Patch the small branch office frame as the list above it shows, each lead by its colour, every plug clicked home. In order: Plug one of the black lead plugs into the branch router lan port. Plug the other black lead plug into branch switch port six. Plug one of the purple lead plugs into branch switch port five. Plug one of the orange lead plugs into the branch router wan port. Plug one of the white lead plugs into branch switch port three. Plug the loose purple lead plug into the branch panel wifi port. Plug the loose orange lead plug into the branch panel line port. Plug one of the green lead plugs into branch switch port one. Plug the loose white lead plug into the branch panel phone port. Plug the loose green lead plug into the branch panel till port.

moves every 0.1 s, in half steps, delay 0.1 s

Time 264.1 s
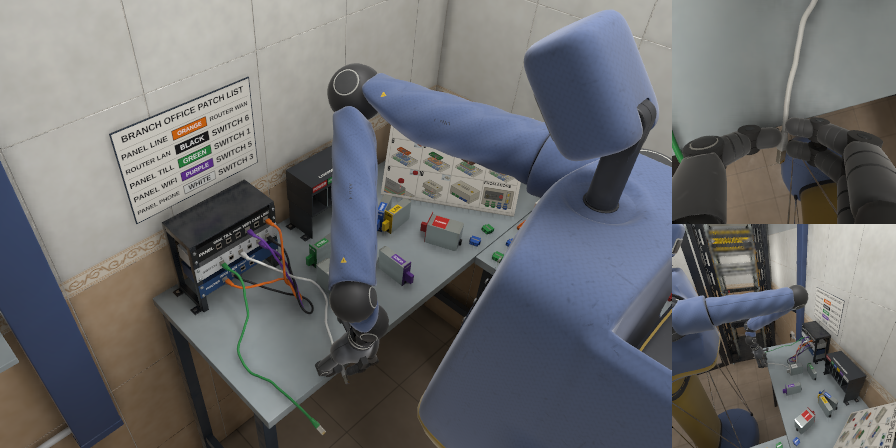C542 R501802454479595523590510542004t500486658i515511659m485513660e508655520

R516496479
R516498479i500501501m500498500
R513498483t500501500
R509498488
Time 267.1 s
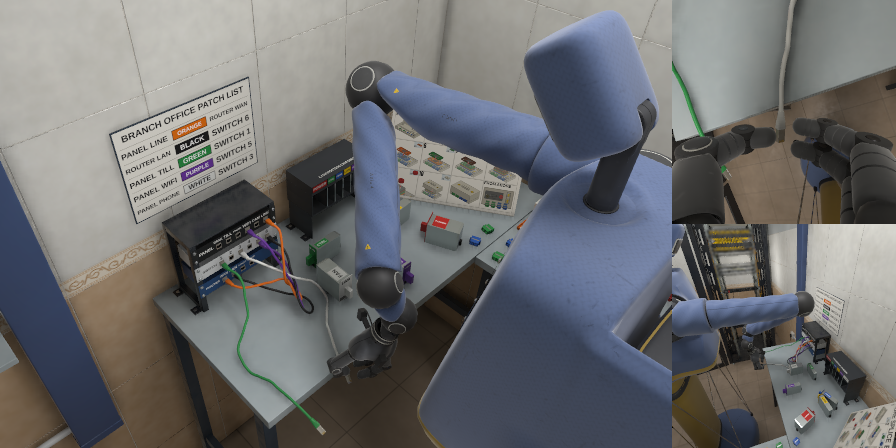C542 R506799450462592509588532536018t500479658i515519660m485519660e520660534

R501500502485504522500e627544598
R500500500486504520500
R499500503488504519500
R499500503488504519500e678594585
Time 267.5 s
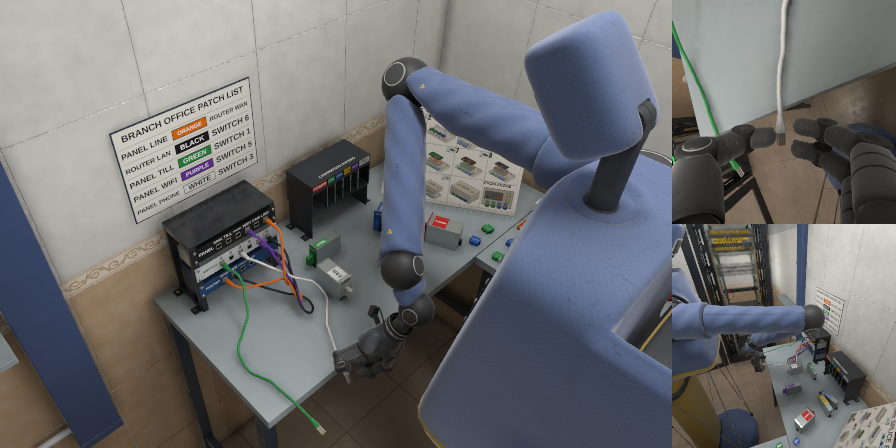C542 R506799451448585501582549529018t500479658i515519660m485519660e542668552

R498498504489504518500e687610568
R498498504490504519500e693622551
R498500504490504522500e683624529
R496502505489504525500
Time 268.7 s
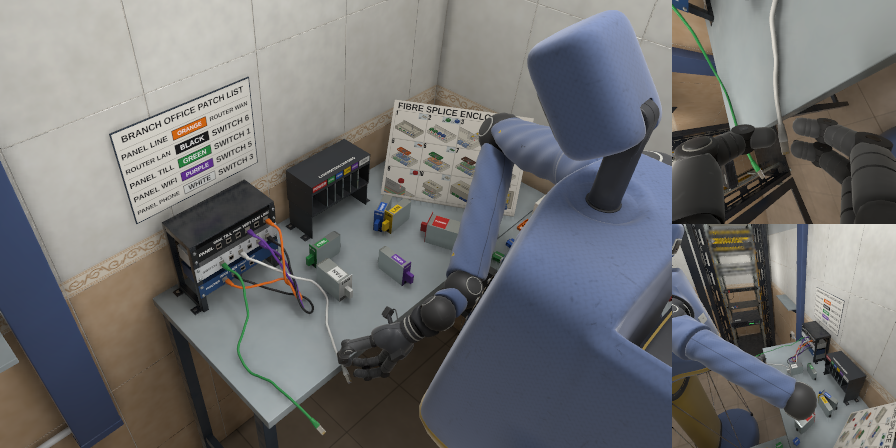C542 R505800454427568494567573514018t500479658i515519660m485519660e603711564

R496504498490502515500e584544489
R495506499488502516500e585546484
R492506498490502515500e564534487
R489506497494502510500e542524490
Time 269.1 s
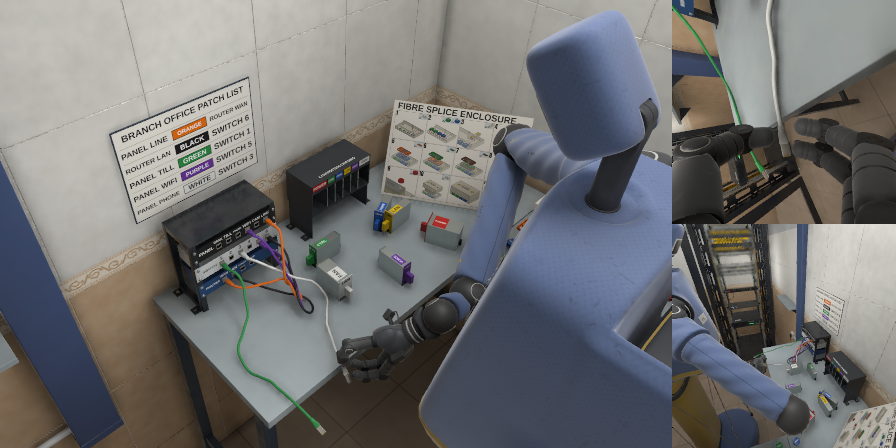C542 R504801454422562491561579509021t500478658i515521660m485521660e615718562

R489506497e530518492
R493502495e525512495
R497502495e524508498
Re518504499
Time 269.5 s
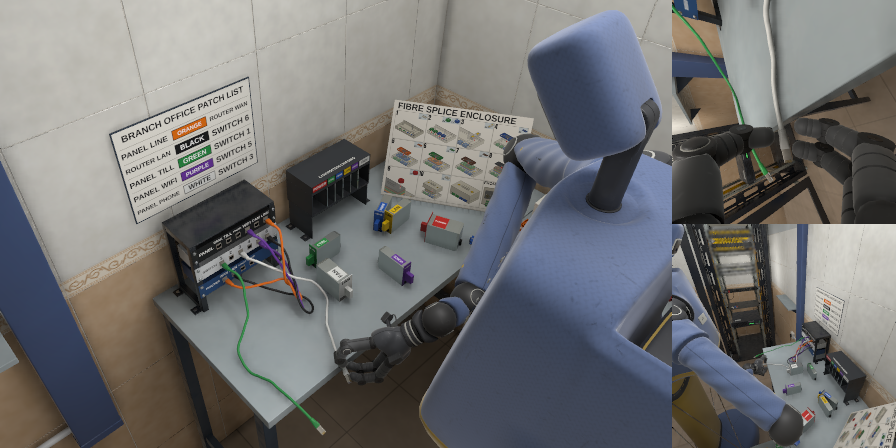C542 R501802454419558490558581506021t500477658i515521660m485521661e621724559

R499498498500500500500
hold
R499498498
Rt500503500i500497500m500497500
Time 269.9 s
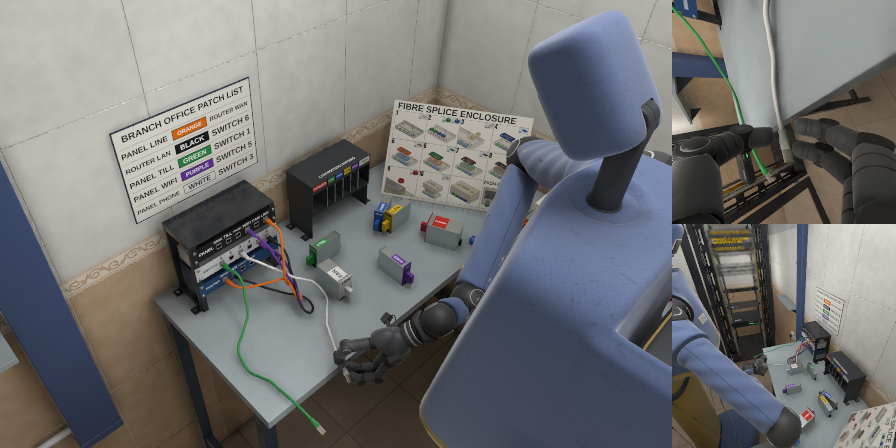C542 R501802454419558489558581506021t500477658i515521660m485521661e622724559

R502498499t500503499i500498499m500498499
R500498500t500504500i500497500m500496500
R500498500t500504500i500495500m500495500
hold
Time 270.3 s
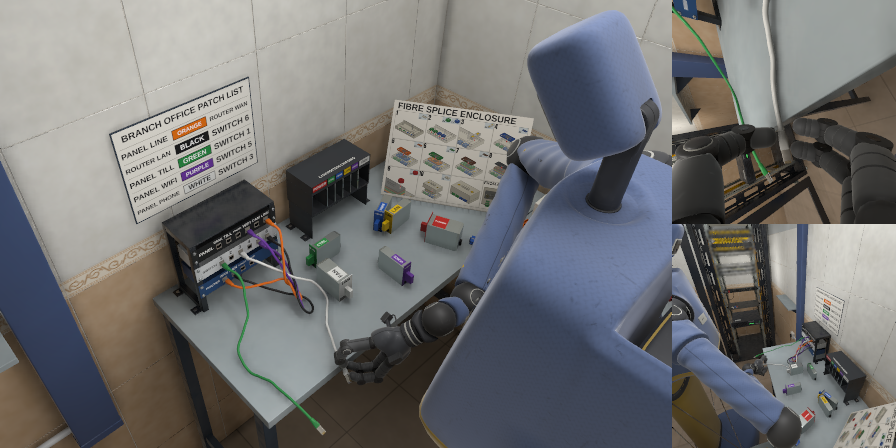C542 R502802454419558489558581506016t500480658i515519660m485519660e623724559

Rt500501499i500497499m500498499
Rt500504497i500495497m500496497
Rt500507495i500493496m500494496
Rt500508496i500493497m500494497
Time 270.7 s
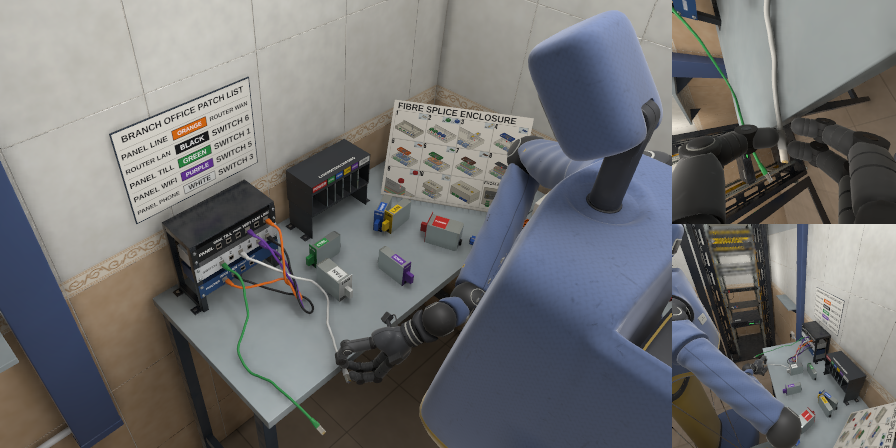C542 R502802454419558489558581506011t500483658i515517660m485515659e623724559

Rt500510494i500491496m500492496
Rm500491496
Rt500511494i500492497m500488494
Rt500512494i500494499m500487494
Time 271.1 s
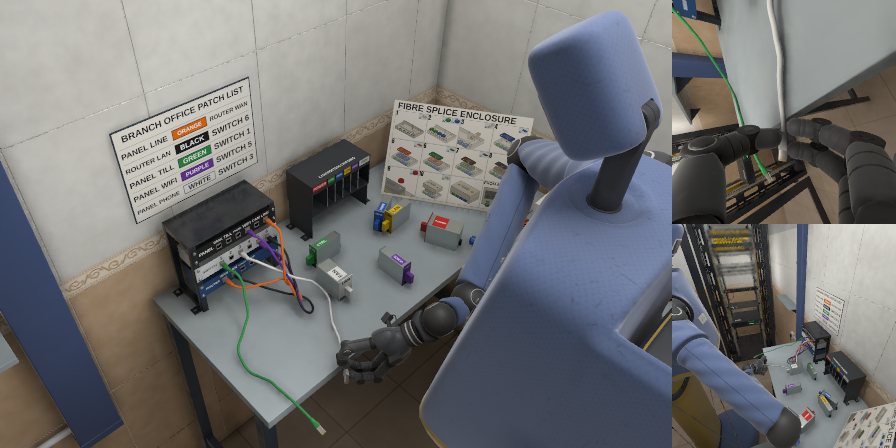C542 R502802454419558489558581506005t500486656i515512657m485515659e623724559

Ri500493498
Rt500512493i500492497m500486494
Rt500512493
R498496497t500513493i500492497m500485493
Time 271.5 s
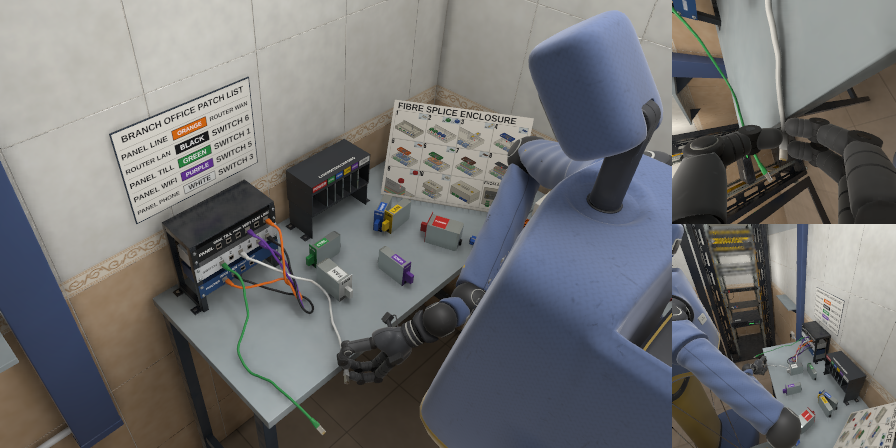C542 R502802454419558490558581506003t500487657i515510657m485515660e623724559

R501492495
R500484493501498497500
R500478493500498493500m500485493
R499474494500500488500t500510493i500494497m500487494
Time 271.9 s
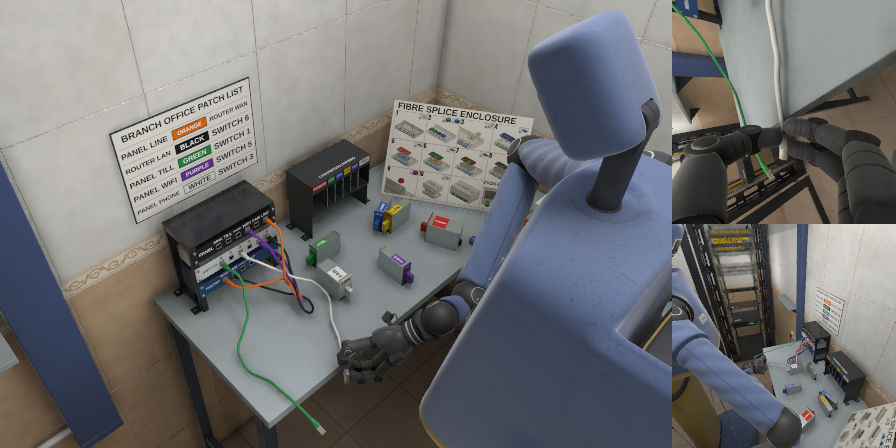C542 R502801453420559489559581507003t500487658i515509658m485515661e623724559

R500476496502500487500t500508496i500497499m500489496
R499482498502500492500t500507496
Rm500490496
hold
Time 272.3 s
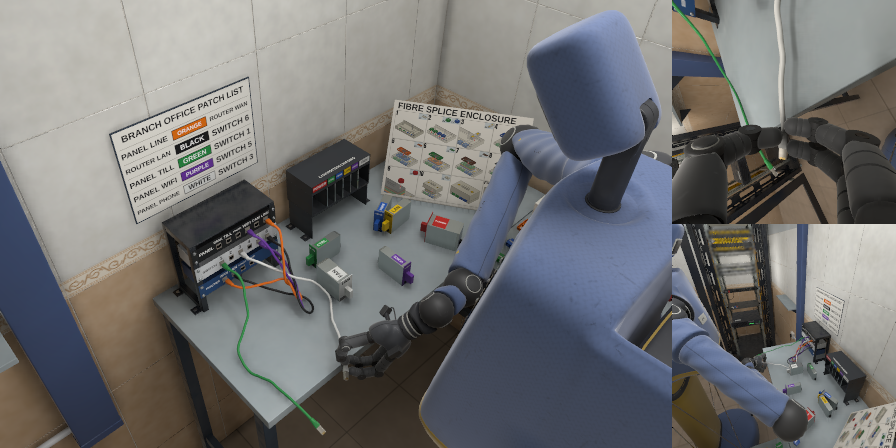C542 R502797453424564490564577507003t500486659i515509659m485514662e618718562

hold
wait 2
R500500496
hold
hold
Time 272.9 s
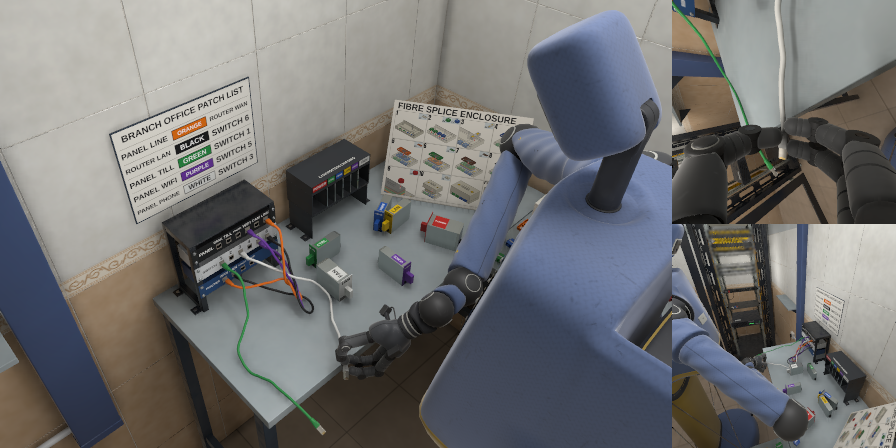C542 R502797453424564490564577507003t500486659i515509659m485514662e618718562

hold
R497492495500500488500
R493484495501502478500
R485480495504502475500t500509495i500496498m500490495
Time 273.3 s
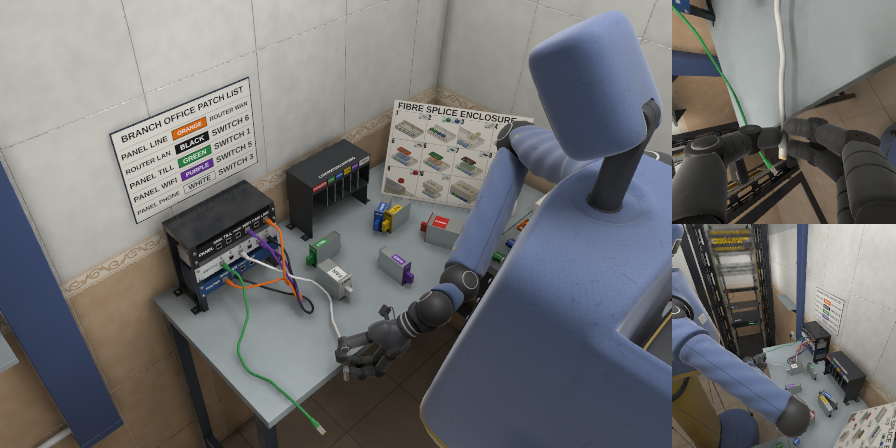C542 R502796453427568490567573507003t500486659i515509659m485514662e615716563

R487486498504502475500t500510494i500495497m500488494
R488488500502502476500t500512492i500493496m500487493
R489488501502502476500t500513491i500492495m500486492
R486488503504502475500t500515490i500491495m500484492
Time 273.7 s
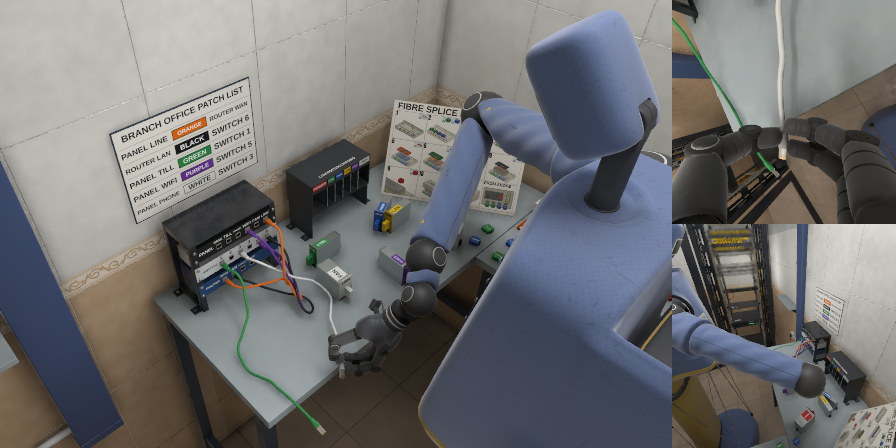C542 R500794453438578492578562507003t500487659i515508659m485514662e591697567

R479488507506502471500m500484491
R473492509506502467500t500516490e359408459
R466494508506504462500i500491495m500483491e378432452
R464498509505506460500
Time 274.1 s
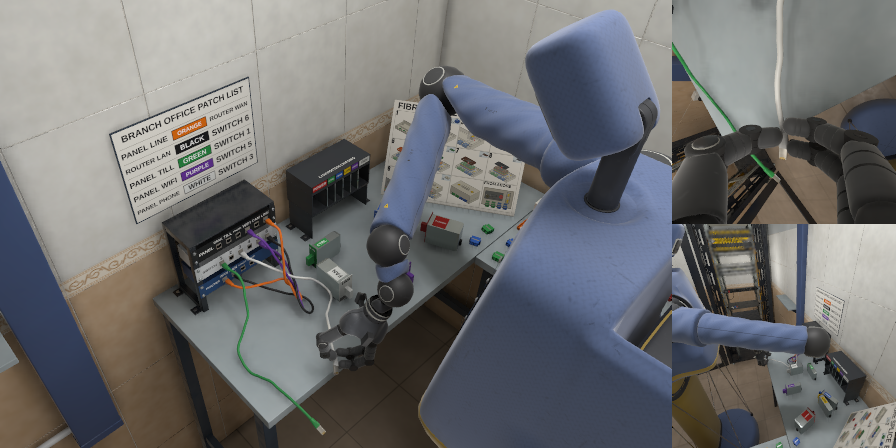C542 R496793455454589495589546507002t500487659i515508659m485514662e562678562

R462500510505506460500
R461504508506504462500
R465508506504502467500
R472512504502502476500
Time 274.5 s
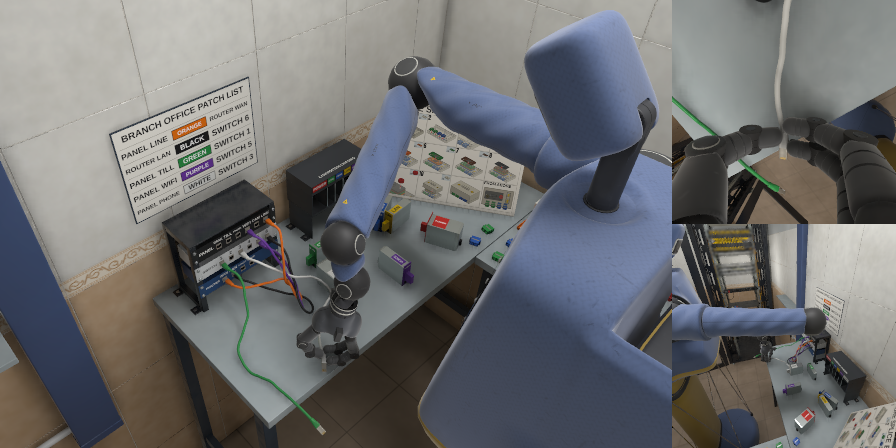C542 R488794457479598499598521505002t500487660i515507659m485514662e542667552

R481514504502502483500t500514491i500493496m500484492
R491512501501502490500t500510493i500496497m500487494
R495506499t500508495i500497498m500489495
hold
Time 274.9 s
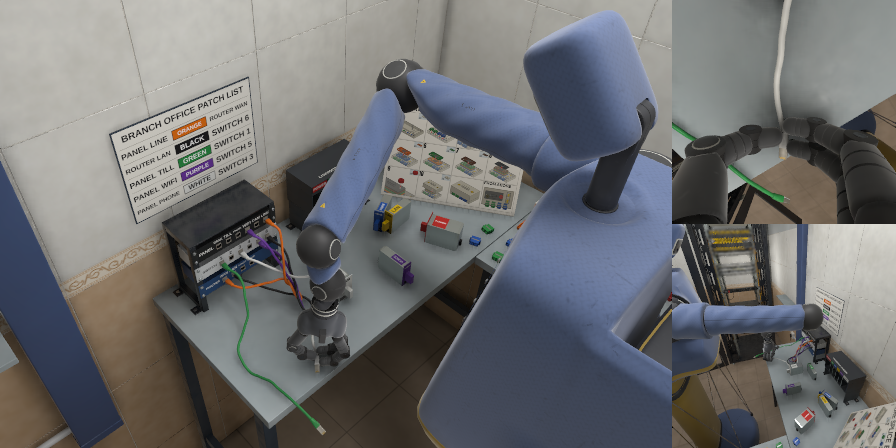C542 R485797459490599499599510503002t500487660i515508659m485514662e535666547

hold
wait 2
R501502497
R501506497
R501508497
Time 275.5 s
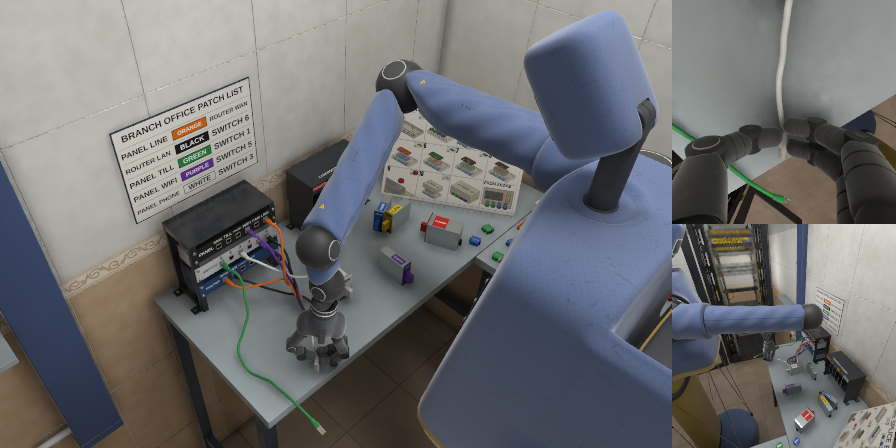C542 R485797458490599500599510503002t500487660i515508659m485514662e535667547

R501506497
R501504497
R499502498
R499502498
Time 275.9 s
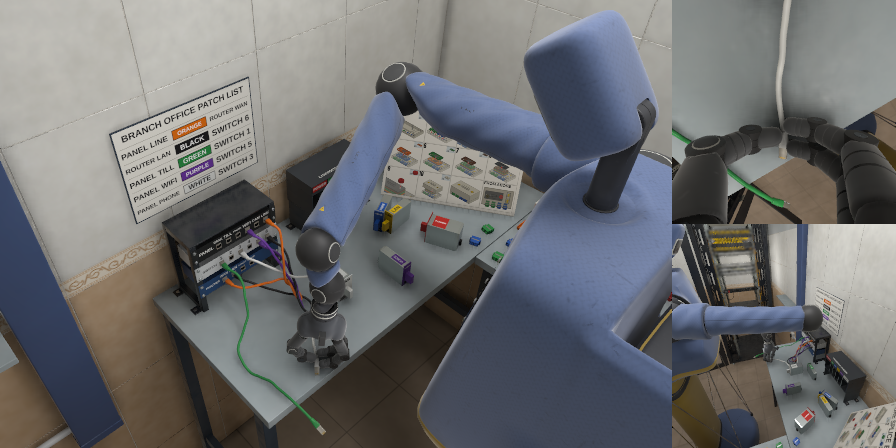C542 R485799458490599499599510503002t500487660i515508659m485514662e535668547

hold
hold
hold
hold
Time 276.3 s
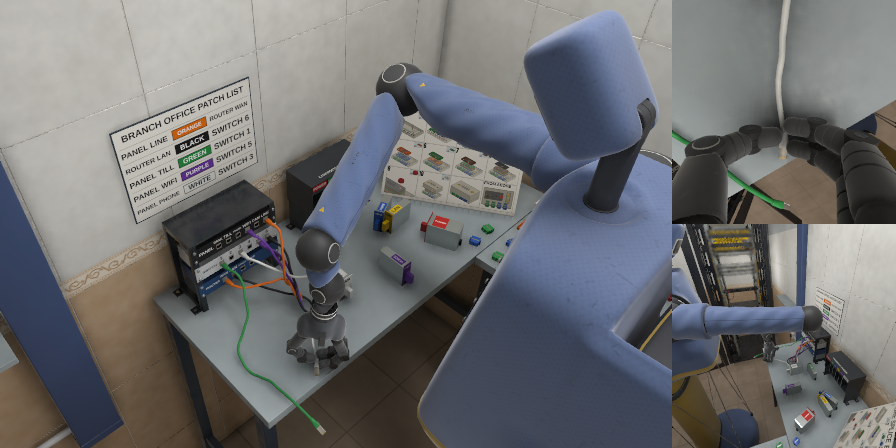C542 R485800459490599499599510503002t500487660i515508659m485514662e535668547

R501500497
R501502497i500497498m500490495
R501502497t500505496i500500499m500493496
R501502497t500501498i500503500m500497497
R501502497t500499499i500504500m500499498
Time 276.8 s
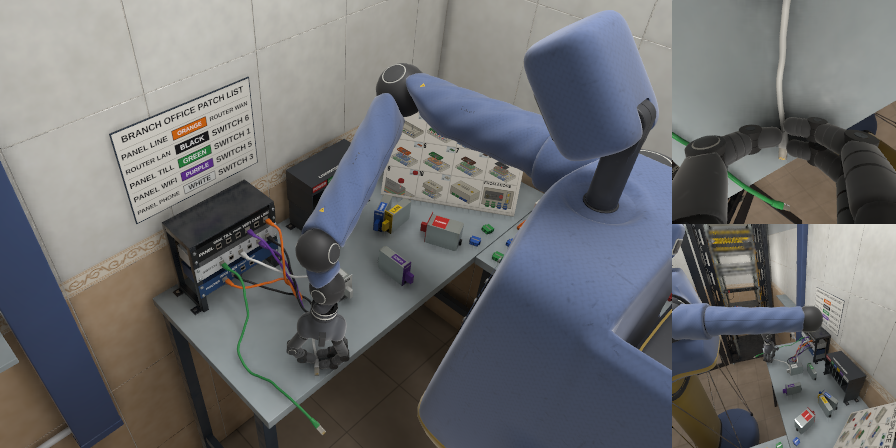C542 R485800459490599499599510503003t500486660i515509660m485514662e535669547

R498502497t500499499i500504500
R498502497
R501502497
hold
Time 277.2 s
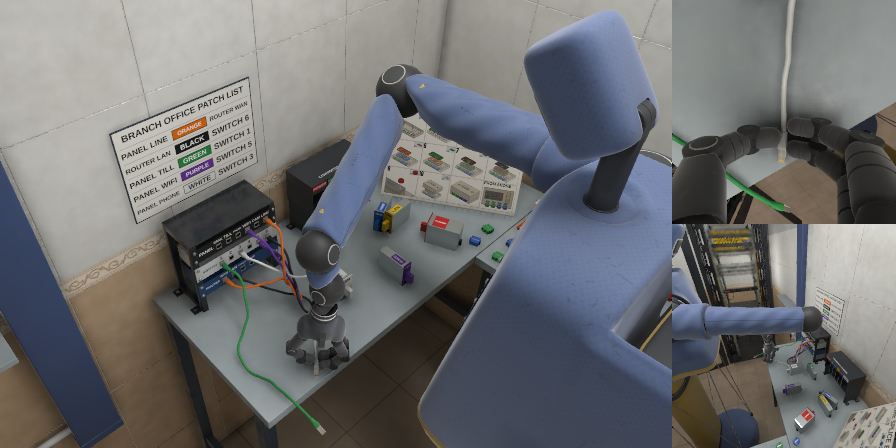C542 R485801458490599499599510503006t500485659i515513660m485514660e535669547

Rm500499499
hold
hold
hold
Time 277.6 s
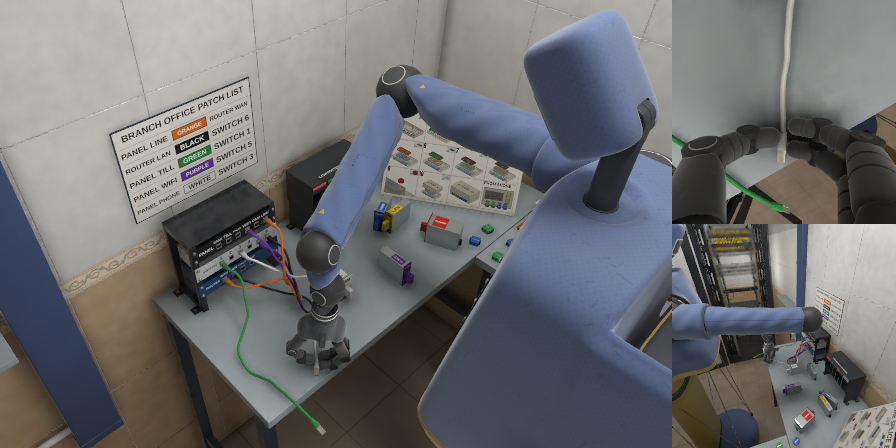C542 R485801459490599499599510503007t500485659i515514660m485514660e535669547

hold
R498500497
hold
R501502497t500501500
R501500497m500499500
Ri500500501
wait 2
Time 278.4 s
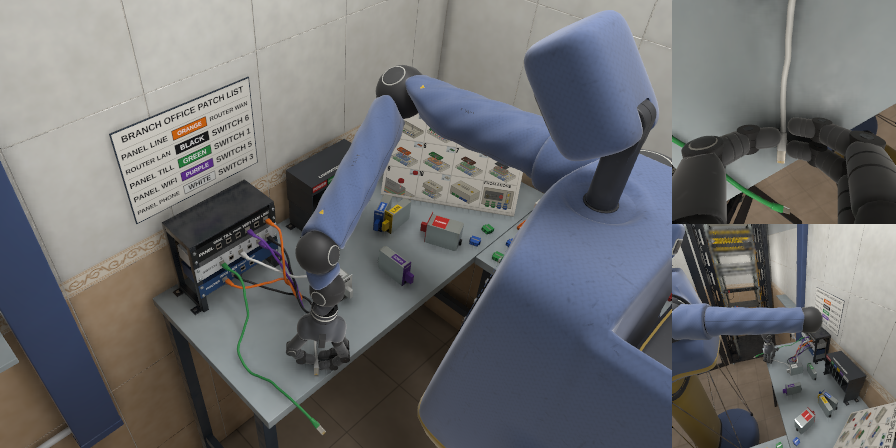C542 R485801458490599499599510503006t500485658i515513660m485514660e535670547

Ri500495500m500500501
Rt500499500
Ri500495500
Rt500502499i500500499m500498499
Rt500508496i500496497m500494497
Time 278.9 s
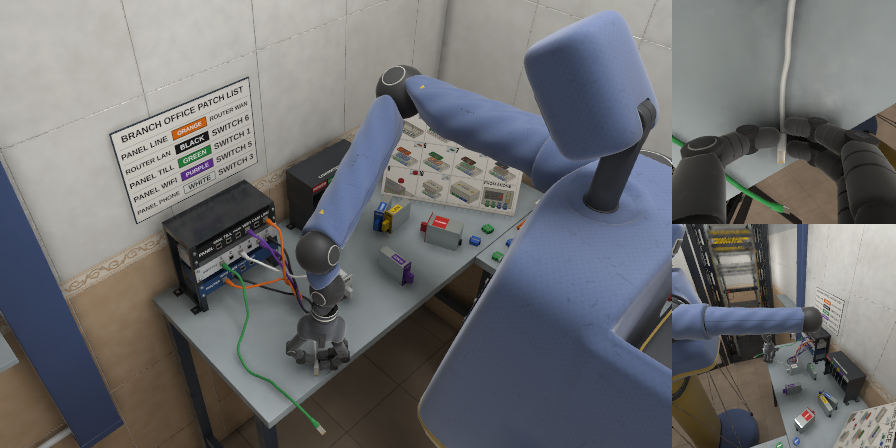C542 R485801458490599499599510503005t500484658i515509660m485514660e535670547

R499502498t500513493i500492495m500490495
Rt500514492i500490494m500488494
hold
R501500497t500513492
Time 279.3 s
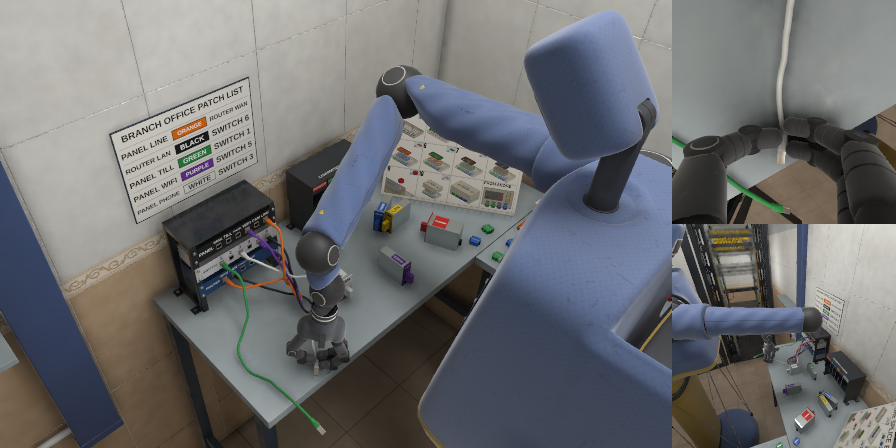C542 R485801458490599499599510503001t500487657i515508659m485513659e535670547

hold
Ri500490495
hold
hold
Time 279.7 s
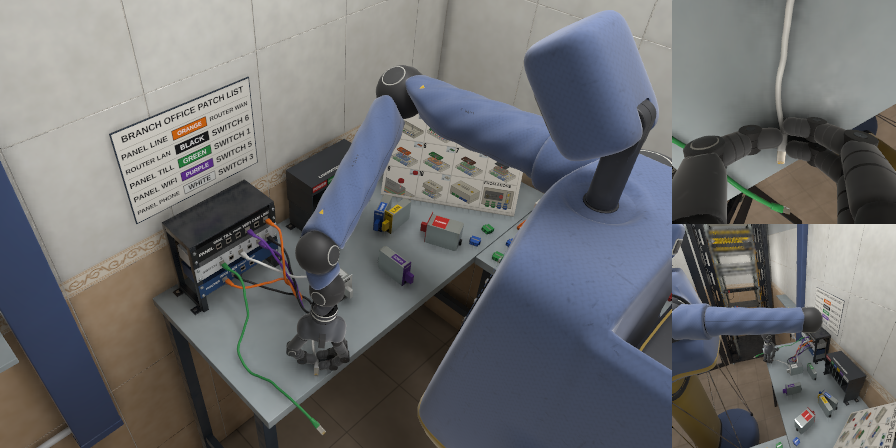C542 R485801458490599499599510503001t500487657i515508659m485513660e535670547

hold
R499482498501500495500
R499462498501502490500
R496438498502510487500t500514492i500490494m500487494
R498422501501518486500
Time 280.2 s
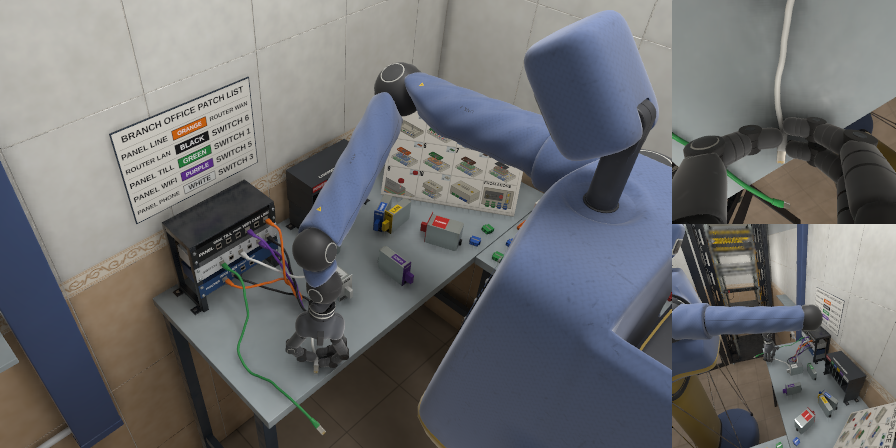C542 R485798459493600500600507503001t500487658i515508659m485513660e534667546

R497406506501534490500
R498402513500546493500m500486493
R492414518501554497500e516430512
R485428522499556498500t500514491e510410501
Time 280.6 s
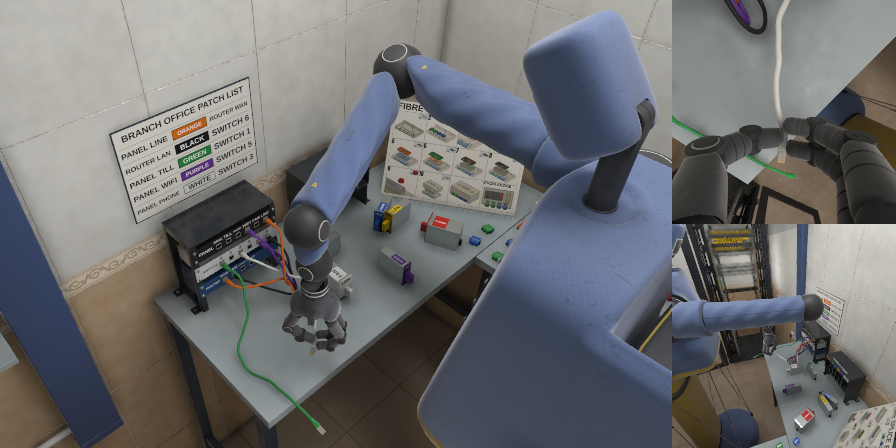C542 R485780460500600501598501480000t500488658i515508659m485513660e534655547

R477442525499554498500e514426504
R472448528500554500500
R470456531502554499500
R469458534502556499500e519476512
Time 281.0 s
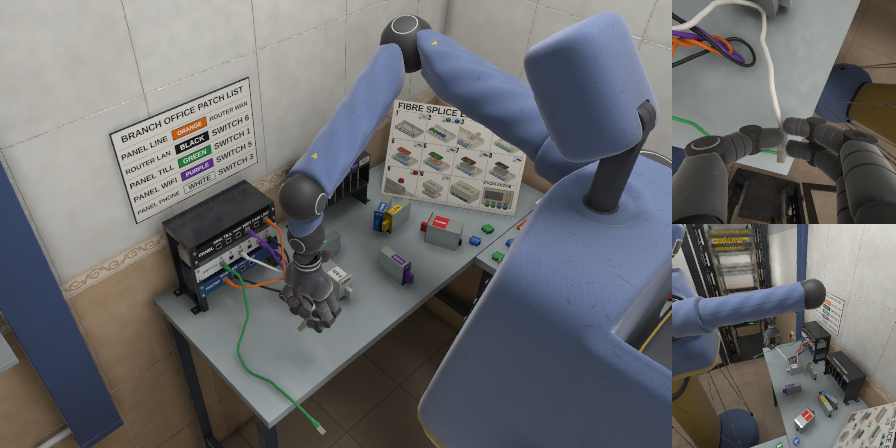C542 R481767466500600500582500443000t500488658i515508659m485513660e536641548

R468464532500554500500e513454502
R466464533500554500500e511448499
R468464532502554499500e510468501
R466462533502554499500e514486508
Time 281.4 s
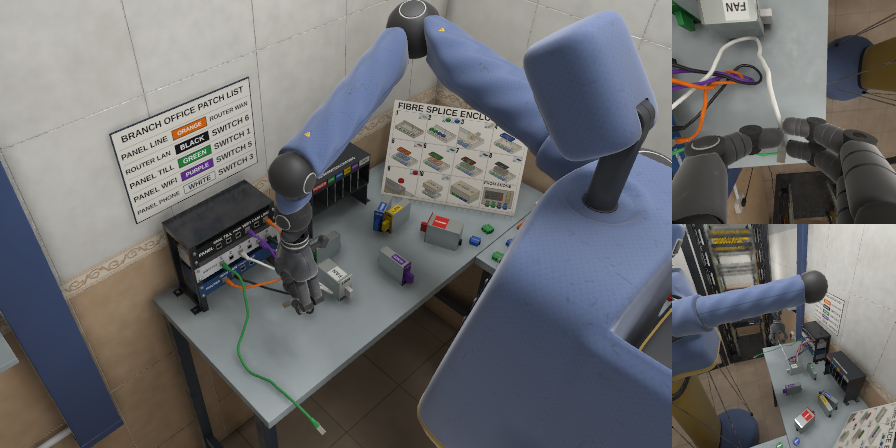C542 R474759474500600500554500416000t500488658i515507659m485513660e539632548

R464466534502554499500e511494507
R465470539502556499500e505474497
R463474540502556499500e498460488
R462478538503554498500e498472492
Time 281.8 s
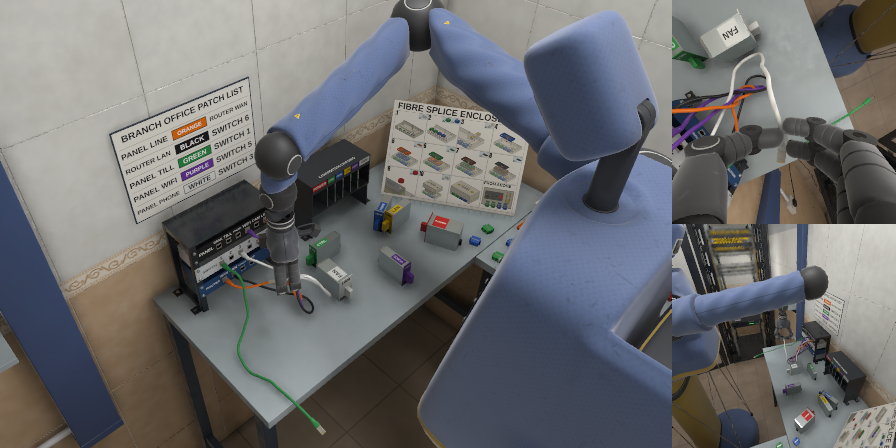C542 R467753482501600501516500401000t500488658i515507659m485513660e541628548

R463484540503554498500e494496494
R460490543505554497500e490490490
R458496547504554495500e477478476
R456502548504552495500e474492478
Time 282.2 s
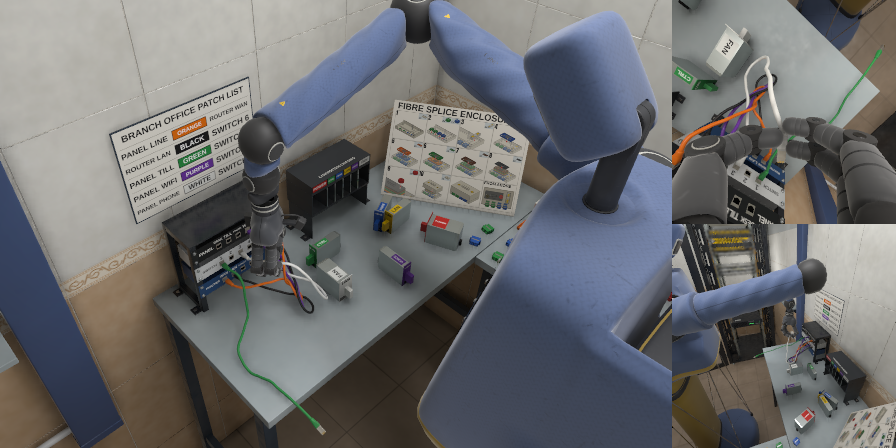C542 R459749491503600502476502403000t500488658i515507659m485513660e539623546

R458506547504548495500e475514484
R463508544503544494500
R467508539503538494500
R474506531502532496500e479504484
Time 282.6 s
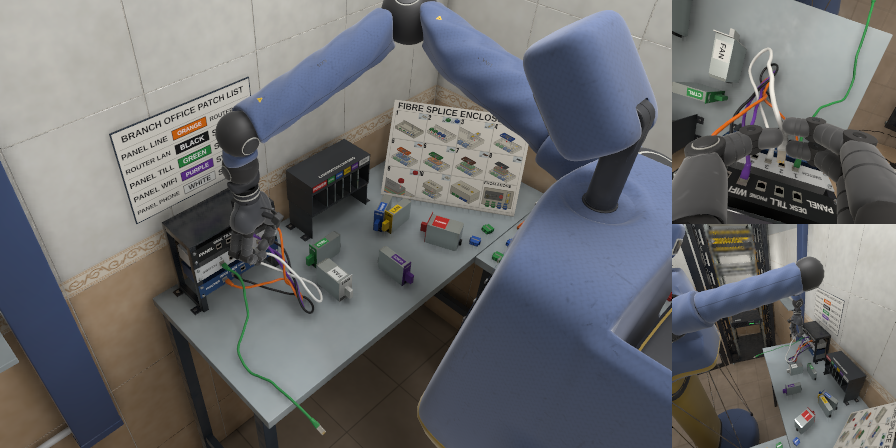C542 R451751501508600502444506418000t500488658i515507659m485513660e534624543

R481504523502524496500e480492481
R484498516502518499500e484492484
R491500508502510499500e491500492
Re495502496
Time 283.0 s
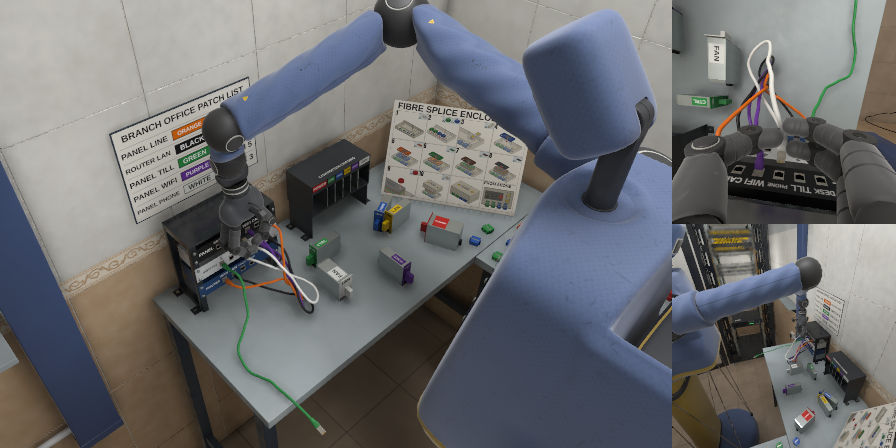C542 R446752507511599501429508430000t500488658i515507659m485513660e531623540

hold
hold
hold
R498498501500498500500
R498500504499494498500
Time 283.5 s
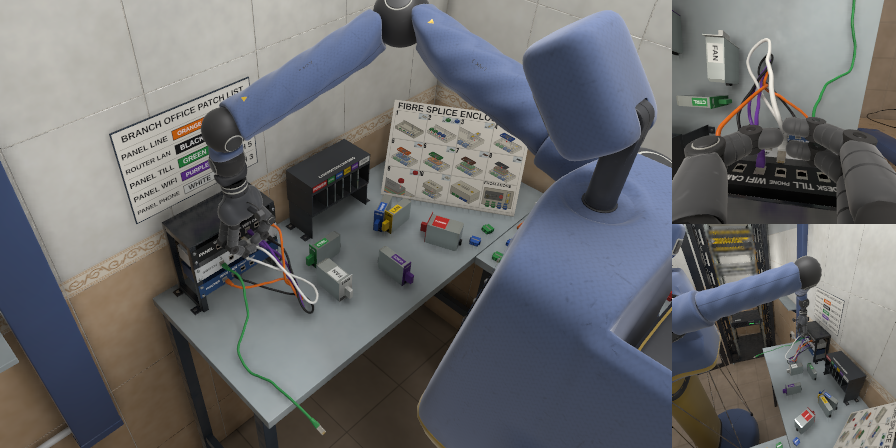C542 R446752508511599501428509431000t500488658i515507659m485513660e531623539

R494502506
R493500504
R491498505
R491496505
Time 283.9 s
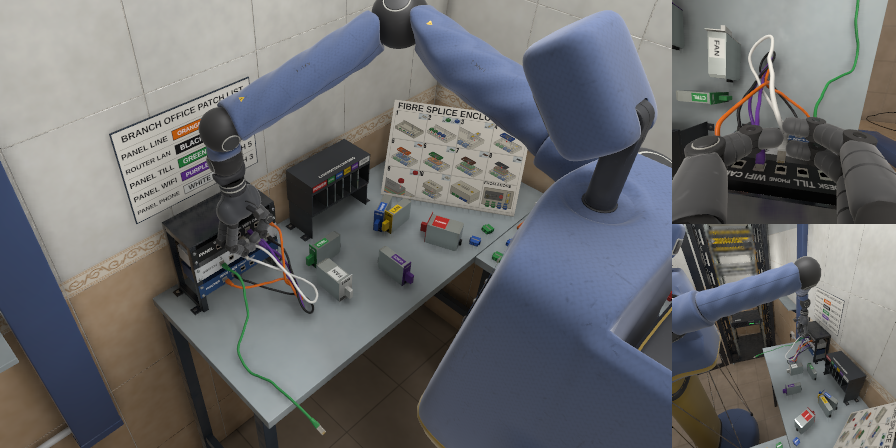C542 R444753510512599501430509429000t500488658i515507659m485513660e530623539

R495498503
R497498502
hold
R497496499
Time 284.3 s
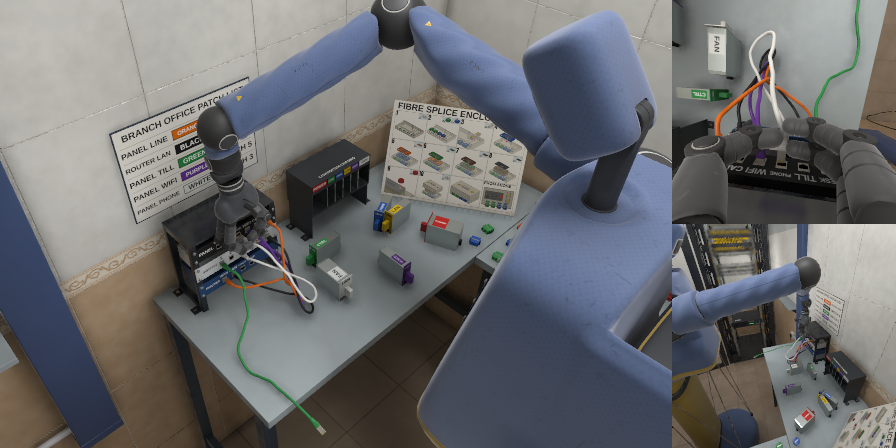C542 R443753511512599501430509429000t500488658i515507659m485513660e529624538

R497498499
R496498500
R496498500
R501498497
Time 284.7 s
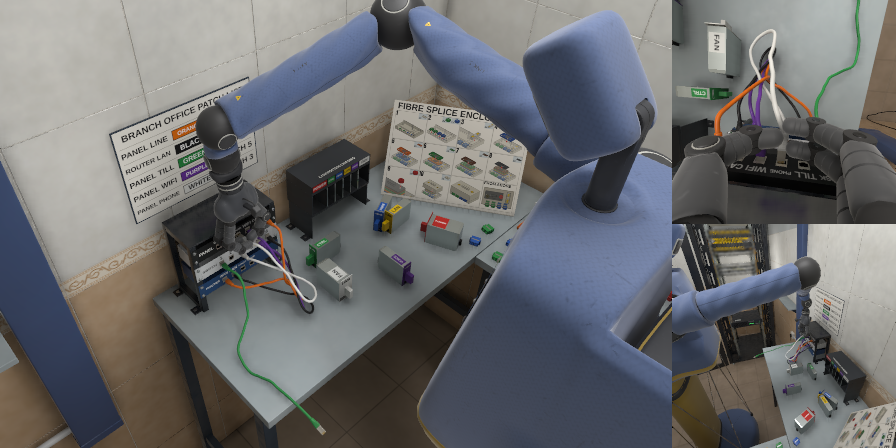C542 R443753512512599501430509429000t500488658i515507659m485513660e529624538

R501498497
hold
hold
hold
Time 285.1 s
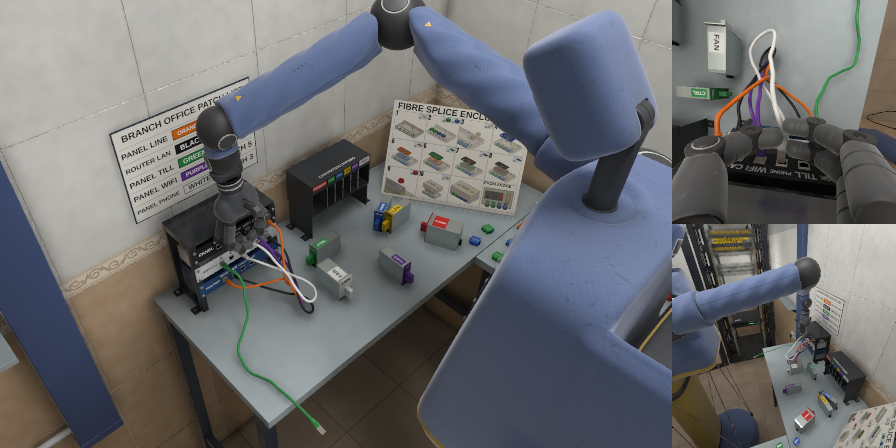C542 R443753512512599501430509429000t500488658i515507659m485513660e529624538

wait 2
R500496496
hold
R499496494
hold
